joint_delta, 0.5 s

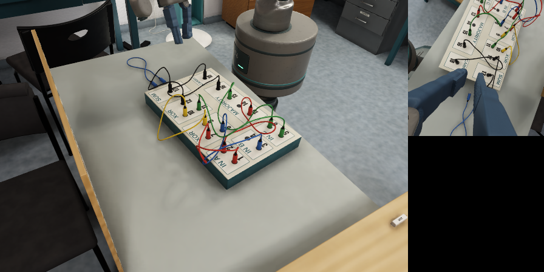R joints -13 22 107 28 57 66, 496 208 953, -12 38 -92, 94 35 2, 19. Torso joints 94. Base. Camera 759 1055 1402, -28 -66 -70, -93 36 3

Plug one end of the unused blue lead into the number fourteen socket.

R611559440521576417500 B500500500
